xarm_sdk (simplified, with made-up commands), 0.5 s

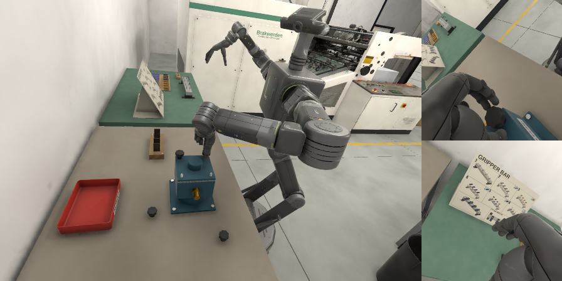R 331 -384 366, 0 0 -100, 100 0 0, 96, tips 15 -12 123, 21 106 124, 4 106 125, -13 107 122, -28 104 102. L 342 318 183, 0 1 -100, 4 100 1, 37, tips 15 -21 124, 24 -72 126, 6 -73 125, -10 -40 66, -21 -39 60. Base. Camera 373 945 641, -5 -84 -54, -99 -2 13
right.set_servo_cartesian([331.0, -384.3, 365.9, -180.0, 0.1, 90.0])
right.set_gripper_position(850)
right.move_thumb(15.0, -12.0, 123.1)
right.move_index(21.1, 105.6, 124.2)
right.move_middle(4.0, 106.3, 125.3)
right.move_ring(-12.5, 106.7, 121.6)
right.move_little(-28.1, 104.4, 102.2)
left.set_servo_cartesian([342.4, 317.5, 183.0, 179.5, 0.0, 177.6])
left.set_gripper_position(326)
left.move_thumb(15.2, -20.7, 124.2)
left.move_index(24.2, -72.2, 125.6)
left.move_middle(5.8, -72.9, 125.1)
left.move_ring(-9.9, -40.0, 65.8)
left.move_little(-21.0, -38.7, 59.7)
base.move(0.0, 0.0, 0.0)

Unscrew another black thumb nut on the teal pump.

right.set_servo_cartesian([332.1, -385.0, 365.3, -179.9, 0.1, 90.0])
left.set_servo_cartesian([342.7, 316.0, 183.1, 179.8, -0.1, 109.8])
left.set_gripper_position(312)
left.move_thumb(15.2, -22.2, 124.2)
left.move_index(24.2, -70.2, 125.6)
left.move_middle(5.8, -71.8, 125.1)
left.move_ring(-10.0, -39.9, 65.8)
left.move_little(-20.7, -38.7, 59.7)
base.move(0.0, -0.1, 0.0)
